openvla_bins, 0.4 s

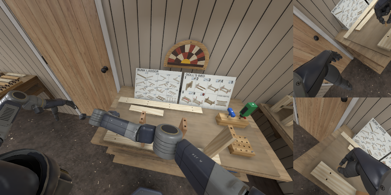R -223 169 686, -3 76 65, 5 -65 76, 0, tips 16 38 125, 16 56 126, 7 44 68, -10 42 60, -22 40 54. L -514 99 680, 0 72 69, -51 59 -62, 94, tips 15 8 124, 21 -101 125, 4 -101 125, -12 -102 122, -27 -99 105. Base. Head 10 44. Camera 1576, 0 -72 -69

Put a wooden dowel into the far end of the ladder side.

135 172 163 137 126 119 2 128 128 128 128 128 128 128 128 128 128 128 128 128 128 128 128 128 128 128 128 128 251 128 128 128 128 128 128 128 128 128 128 128 128 128 128 128 128 128 128 128 128
